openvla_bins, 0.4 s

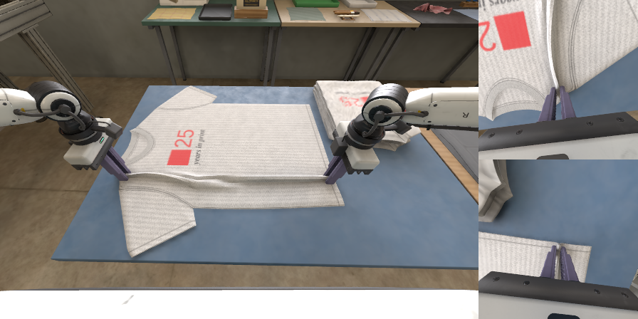R 270 54 550, 0 60 80, -2 80 -60, 11. L -349 45 557, 0 60 80, -2 80 -60, 11. Base. Head 0 53. Camera 486, 0 -61 -80

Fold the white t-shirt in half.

127 128 128 127 128 128 14 128 128 128 129 128 128 15 128 128 128 128 128
